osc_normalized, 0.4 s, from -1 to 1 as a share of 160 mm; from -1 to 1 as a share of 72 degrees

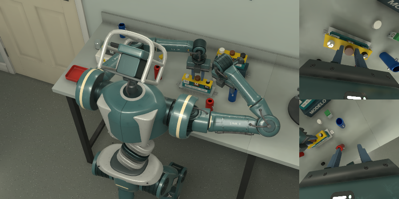R 302 -322 1079, 27 -9 -96, -35 -94 0, 51. L 443 -149 937, 1 0 -100, 13 -99 0, 34. Base. Camera -885 -514 2424, 57 28 -77, 38 -92 -5

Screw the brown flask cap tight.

[0.000, 0.000, 0.000, 0.000, 0.000, 0.000, 0.08, 0.000, 0.000, 0.000, -0.001, 0.000, 0.264, 0.65, 0.000, 0.000, 0.000]
